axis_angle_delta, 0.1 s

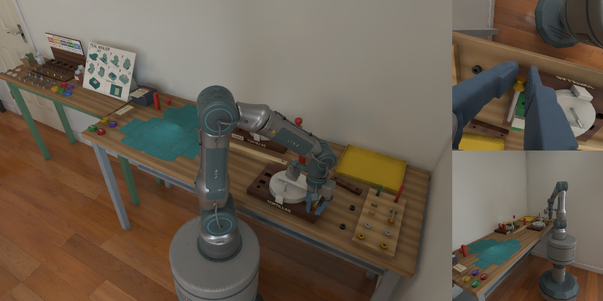R 274 -236 102, 1 -1 -100, -10 100 -1, 16. Base. Camera -508 -497 987, 60 50 -62, 63 -78 -2

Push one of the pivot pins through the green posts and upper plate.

position: -2.0 2.0 -1.4; rotation: 0.62 0.72 -0.29 0.8; gripper: 0.0
base: 0.0 0.0 0.0
